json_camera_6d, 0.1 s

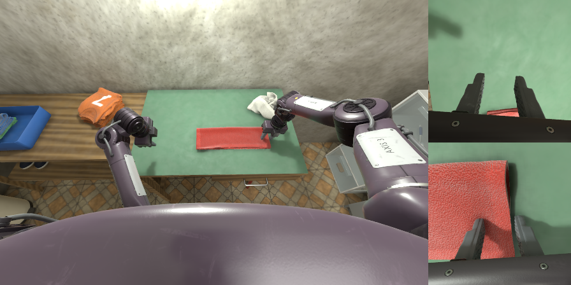R 286 -27 869, -11 49 86, 99 5 10, 38. L -269 -15 708, 0 26 97, -3 -97 26, 38. Base. Head 0 60. Camera 759, 0 -50 -87
{"right": {"position": [0.286, -0.027, 0.869], "rotation": [-0.004, -0.868, 0.497, 0.994, 0.051, 0.096], "gripper": 0.038}, "left": {"position": [-0.269, -0.015, 0.708], "rotation": [-0.999, 0.031, -0.007, -0.032, -0.965, 0.258], "gripper": 0.038}, "base": [0.000, 0.000, 0.000], "head": [-0.001, 1.048]}

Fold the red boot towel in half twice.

{"right": {"position": [0.285, -0.026, 0.872], "rotation": [0.001, -0.870, 0.494, 0.994, 0.054, 0.094], "gripper": 0.038}, "left": {"position": [-0.269, -0.015, 0.708], "rotation": [-1.000, 0.031, -0.007, -0.032, -0.966, 0.258], "gripper": 0.038}, "base": [0.000, 0.000, 0.000], "head": [0.000, 1.047]}
